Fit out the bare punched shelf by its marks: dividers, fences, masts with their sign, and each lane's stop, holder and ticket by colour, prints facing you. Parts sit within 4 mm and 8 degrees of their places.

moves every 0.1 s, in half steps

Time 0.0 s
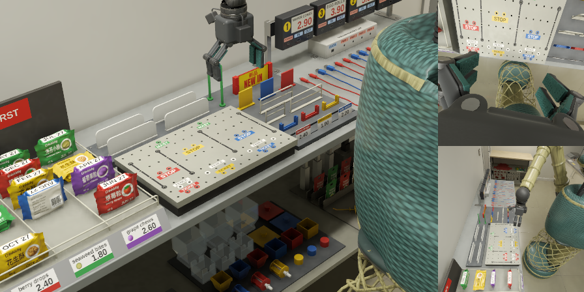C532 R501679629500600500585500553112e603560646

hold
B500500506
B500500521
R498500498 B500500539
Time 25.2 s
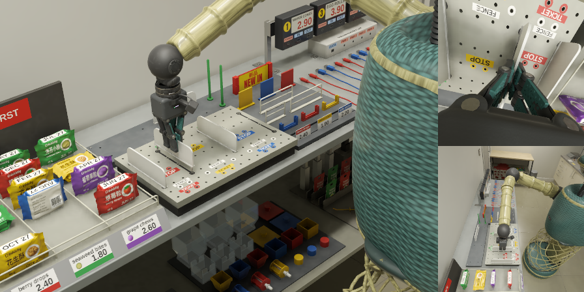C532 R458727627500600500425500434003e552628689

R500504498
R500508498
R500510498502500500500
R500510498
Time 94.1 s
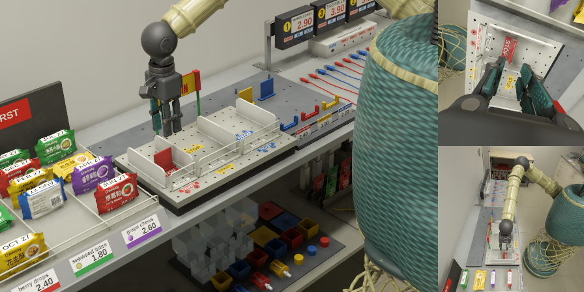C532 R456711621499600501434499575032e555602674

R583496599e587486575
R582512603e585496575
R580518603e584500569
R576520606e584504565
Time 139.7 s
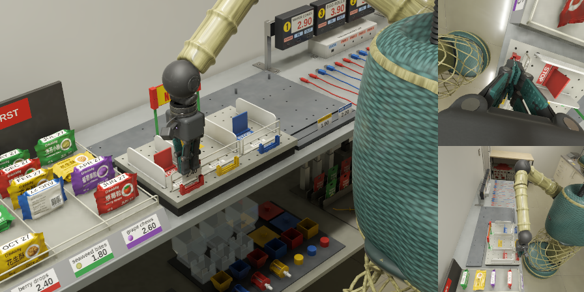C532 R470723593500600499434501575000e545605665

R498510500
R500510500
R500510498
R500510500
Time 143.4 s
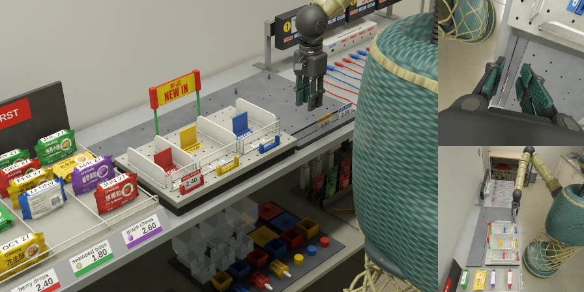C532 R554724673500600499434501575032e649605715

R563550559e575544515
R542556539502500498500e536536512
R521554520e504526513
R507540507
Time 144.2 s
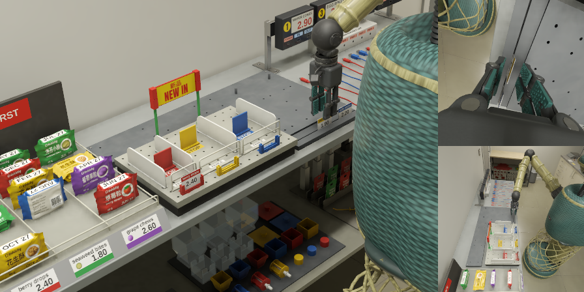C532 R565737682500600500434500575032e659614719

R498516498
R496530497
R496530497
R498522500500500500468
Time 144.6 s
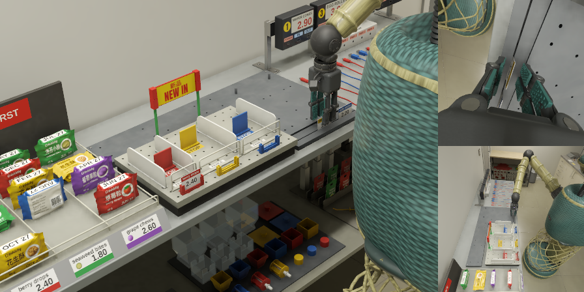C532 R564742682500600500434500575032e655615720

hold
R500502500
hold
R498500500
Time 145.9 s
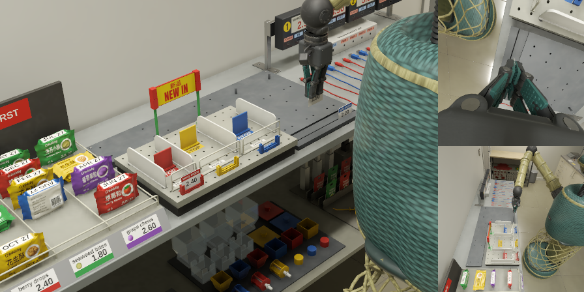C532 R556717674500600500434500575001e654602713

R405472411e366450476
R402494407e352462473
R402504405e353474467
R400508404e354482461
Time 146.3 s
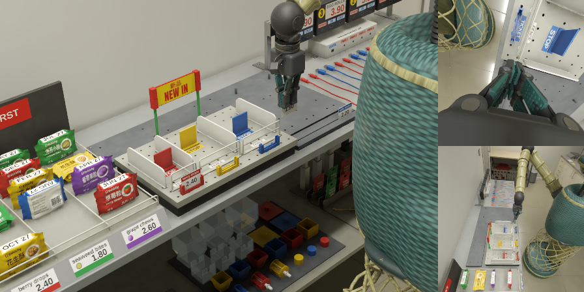C532 R533714652501600501434500575001e623593706

R402508405e361490456
R403506403e366494451
R402508405e371500448
R402510405e374506442
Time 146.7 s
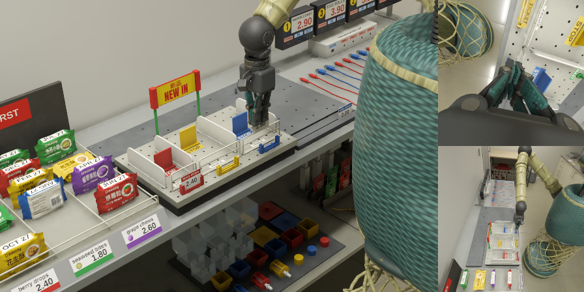C532 R515715635501600500434500575001e594591695

R404512407e382512440
R413516412e394516442
R427522427e411520451
R449530451e433522464
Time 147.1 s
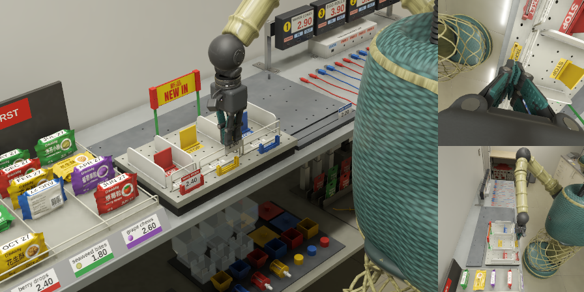C532 R497718617501600500434500575001e571594683

R472534471e457520481
R488524486
hold
hold
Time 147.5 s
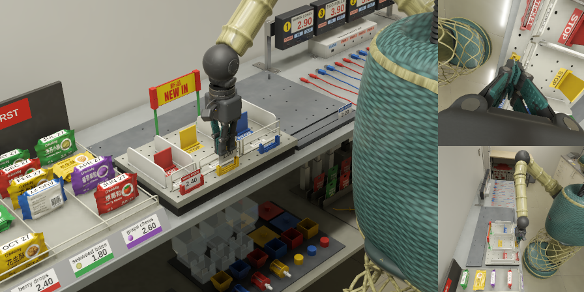C532 R493723613500600500434500575001e565597680

hold
hold
R500504500
R498508500
R498512498498500500500
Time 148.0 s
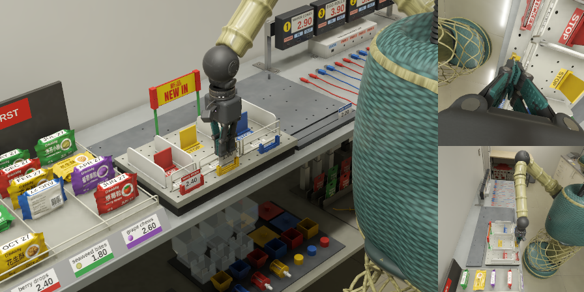C532 R492724613500600500434500575001e564597680

R498512498
R500512500
R500510500
R500510500
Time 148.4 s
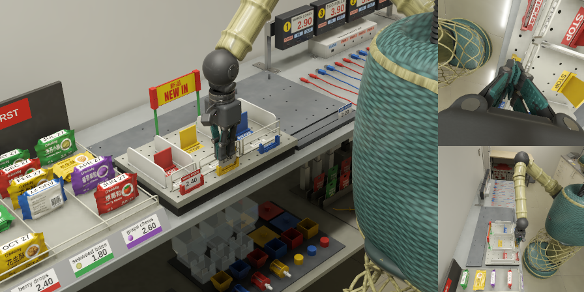C532 R492727613500600499434501575001e563598680

R500510500
R500512500
R500512500
R500510500
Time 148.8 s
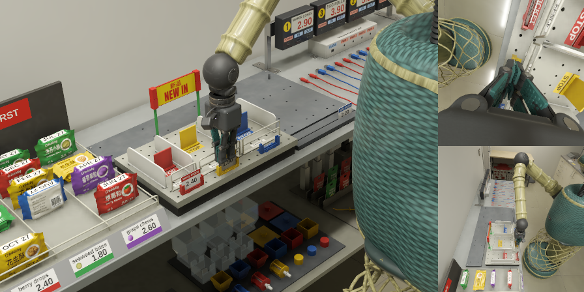C532 R492729613501600499434501575001e562599680

R500508500e496508501
R500506498e496508501
hold
R500502498500500500500
hold
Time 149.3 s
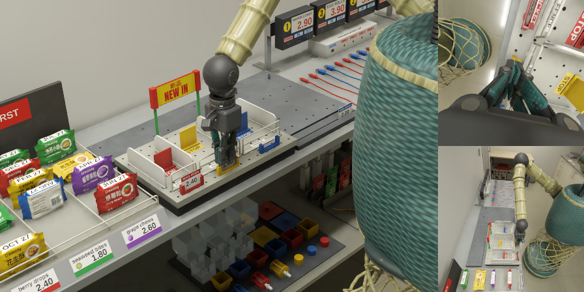C532 R492730613500600499434501575000e561600680

R500502500500500500510
R500502500500500500504
R500498500
R500476498
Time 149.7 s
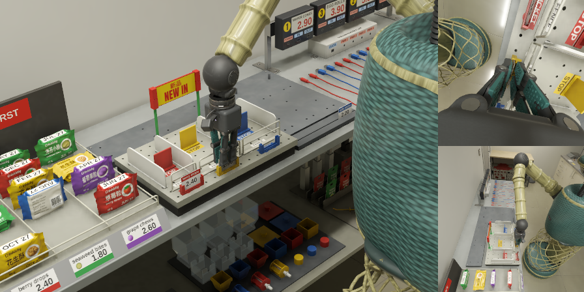C532 R492730613501600499434501575010e561600680

R504450503500500500522
R523430522e557468524
R547424544e584466542
R574448569e602472556
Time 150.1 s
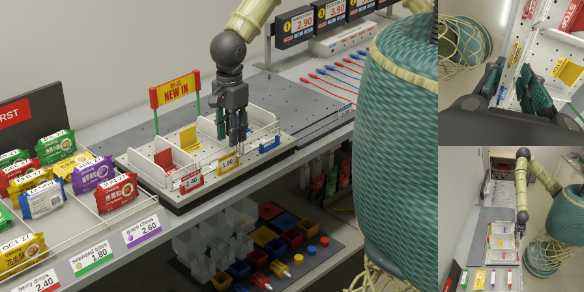C532 R499715619500600499434500575032e573594684

R591480584e611484563
R598506591e613498566
R600518594e611506561
R600522594e614510558
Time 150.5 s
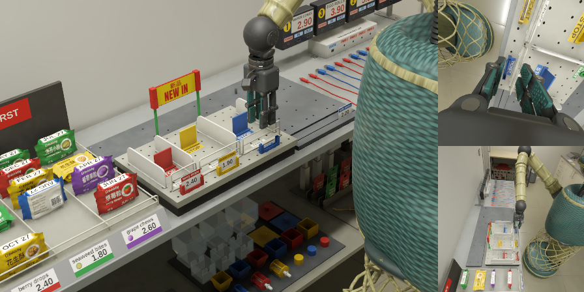C532 R520717639500600499434501575032e597592698

R600522592e617516554
R600524592e621520551
R600524592e627524544
R600524594e631530538
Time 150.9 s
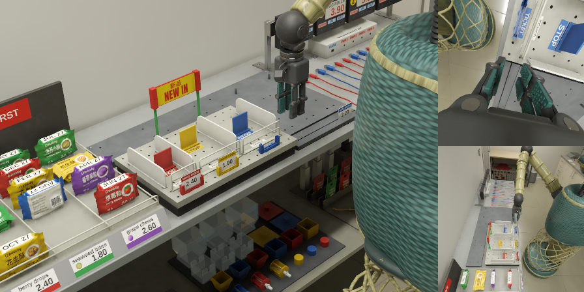C532 R541721659500600499434501575032e624597709

R600524594e639536531
R598524591502500498500e640540523
R600524592e645546516
R598524591e644552510
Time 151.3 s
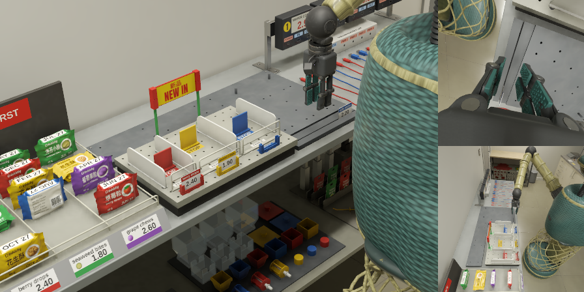C532 R562726679499600499434500575032e655606715

R598526591e644558502
R588530582e625560495
R576534569502500498500e603558493
R551538547e561542496
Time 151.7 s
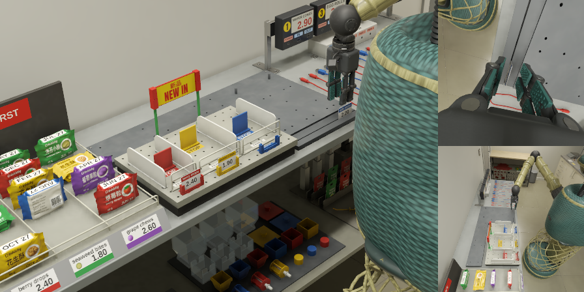C532 R579733695499600499434500575032e683620714

R528538527e524526502
R510526512
R504508503
hold
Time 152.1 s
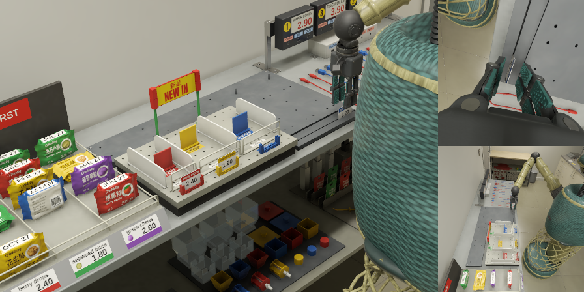C532 R582737697500600500434500575032e687623714

hold
R496516499
R496530497
R498530498
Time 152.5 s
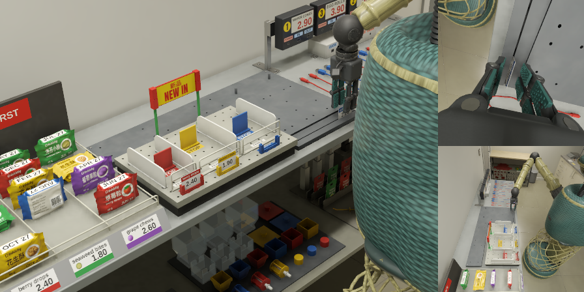C532 R582741697500600500434500575032e684623715

R498520498500500500468
R500510498
hold
hold
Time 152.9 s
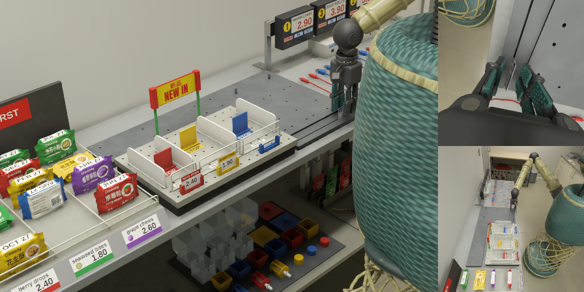C532 R582743697500600500434500575032e683624716

hold
hold
hold
hold
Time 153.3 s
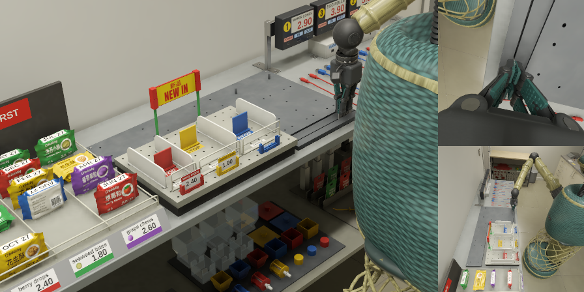C532 R582743697500600500434500575001e683624716

R498496500
R498480500
R495460495e514490490
R477444478e493474493
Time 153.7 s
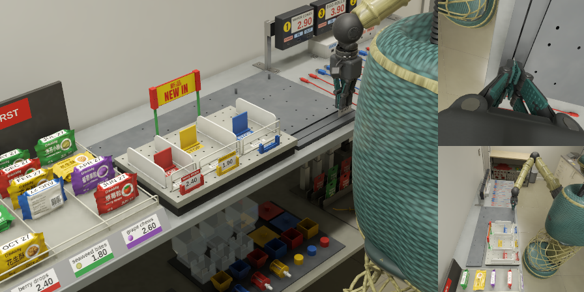C532 R581738696500600500434500575001e684623715

R456440458e456454497
R431448438e415440502
R418462421500500500500e386438501
R413470414e372440499
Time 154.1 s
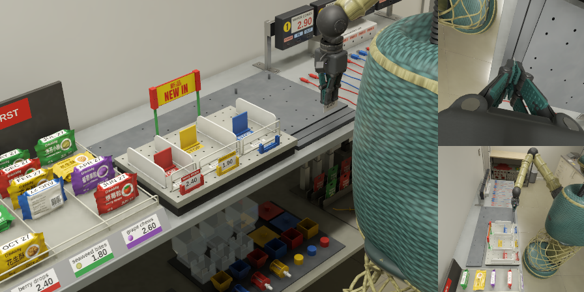C532 R566728682501600501434500575001e668611715

R413476414e369448494
R413480414e368456490
R411480414e371462482
R411480414e374466477
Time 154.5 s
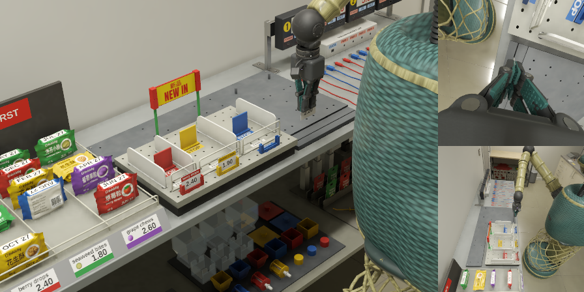C532 R548723664501600501434500575001e639600712

R411480412e375470471
R411482416e382476466
R413486416e385482462
R421494424e397490462
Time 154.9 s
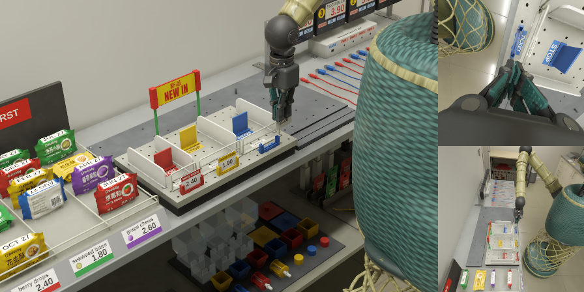C532 R529720646501600501434500575001e612594704

R434502436e412496467
R456514458
R477522480
R493518495
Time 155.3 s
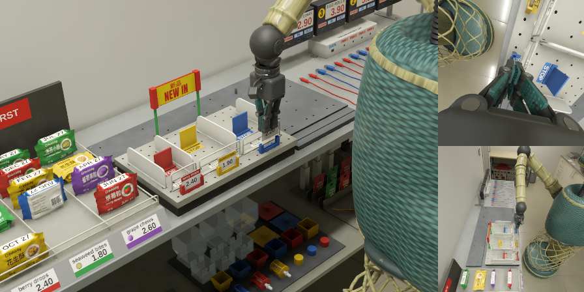C532 R521723638500600500434500575001e597594699

hold
hold
hold
hold
R498504500
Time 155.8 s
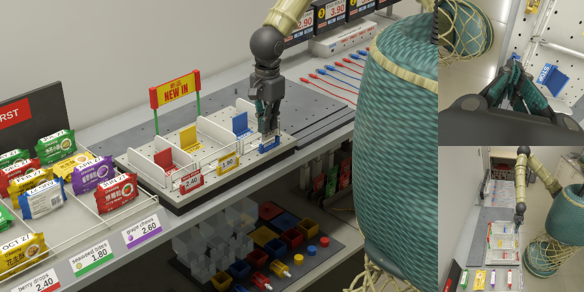C532 R521723638500600500434500575001e596594699

R498510498
R498512498
R500512500
R500510500
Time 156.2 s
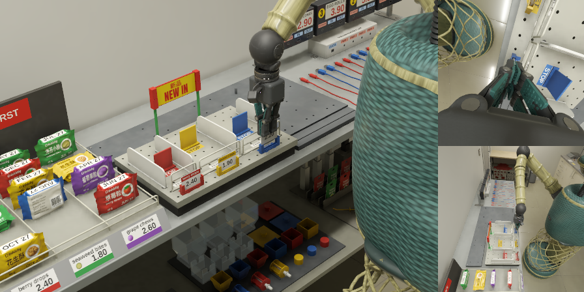C532 R521725638500600500434500575001e594595699

R500510500
R500510500
R500512500
R500512500e495512507
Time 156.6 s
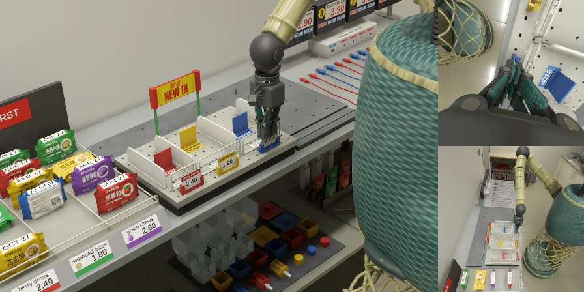C532 R521728638500600500434500575001e593596699

R500510500e495512507
R500510500e495508503
R500510498e494504501
R500506498e496502499
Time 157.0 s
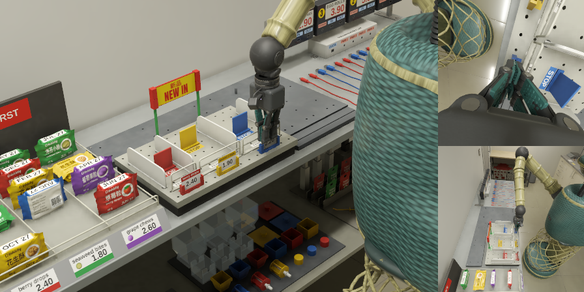C532 R521730638500600500434500575001e592598700

Re498500500
hold
hold
R500502500498500500510
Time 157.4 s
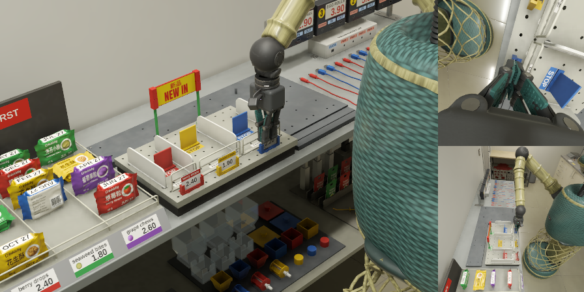C532 R521730638500600500434500575000e592598700

R500502500498500500504
R500492500
R498470500
R500442498
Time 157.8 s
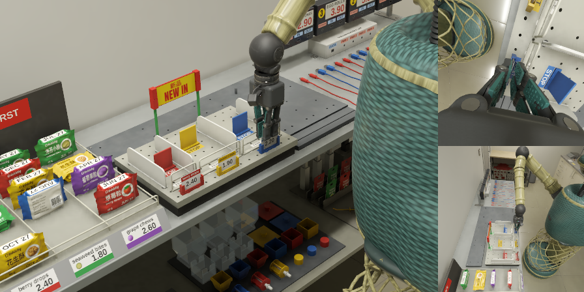C532 R521726638500600499434501575010e594597700

R500418498e546466493
R500402498500500500540e556464495
R503398496500500500540e558466493
R506400491500500500540e554466491
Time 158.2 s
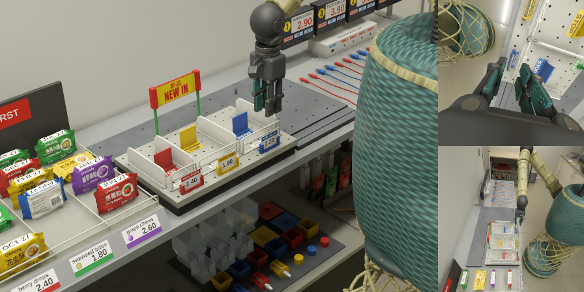C532 R521705637500600499434500575041e605589698

R508400487500500498540e551468486
R508414489500500498540e543472487
R508436491500500500540e532480491
R505462495500500500527e519488495
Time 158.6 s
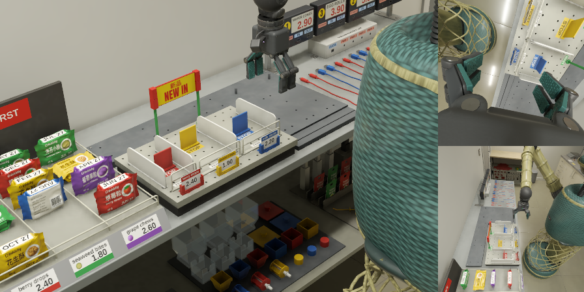C532 R523689635500600500434500575107e615583696

hold
R498498500
R498500500
hold
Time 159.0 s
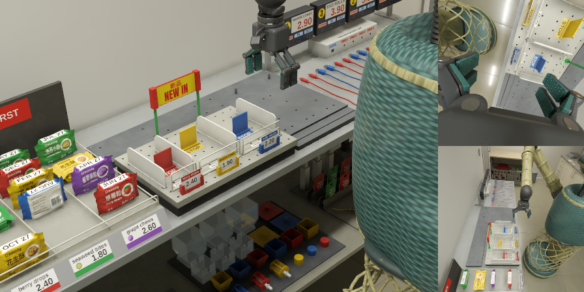C532 R523688635500600500434500575112e615582696

hold
hold
hold
hold
